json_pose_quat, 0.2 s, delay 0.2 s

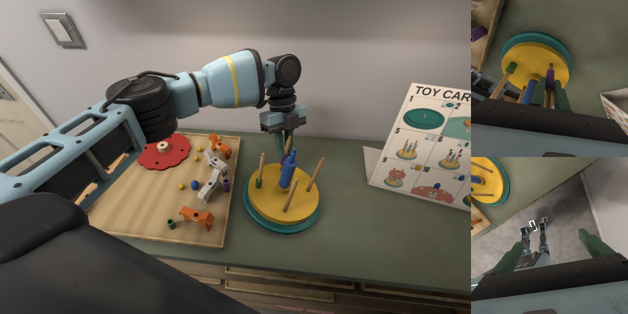R 300 -246 364, 0 0 -100, 0 -100 0, 110. L 579 53 116, -27 -28 -92, 72 -69 0, 16. Base. Head 23 46. Camera 176 31 490, 64 27 -72, 39 -92 0
{"right": {"position": [0.300, -0.246, 0.364], "rotation": [0.000, -1.000, 0.000, 0.000], "gripper": 0.110}, "left": {"position": [0.579, 0.053, 0.116], "rotation": [0.077, 0.901, 0.387, -0.182], "gripper": 0.016}, "base": [0.000, 0.000, 0.000], "head": [0.400, 0.801]}

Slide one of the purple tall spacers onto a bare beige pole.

{"left": {"position": [0.580, 0.053, 0.092], "rotation": [0.078, 0.901, 0.387, -0.181], "gripper": 0.008}}
